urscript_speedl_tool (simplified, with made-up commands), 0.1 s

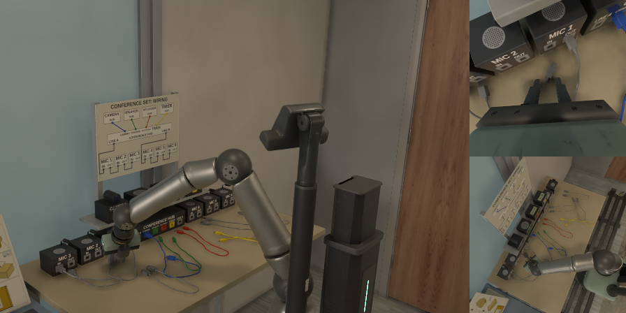R -350 789 1462, -25 86 44, 87 0 49, 30. Base. Camera 806, 1 28 96, 100 -4 0

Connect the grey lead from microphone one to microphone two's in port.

speedl(in_tool([0.034, 0.000, 0.023, -0.12, 0.02, 0.23]), a=5)
rq_move(185)
set_base([0.000, 0.000, 0.00])
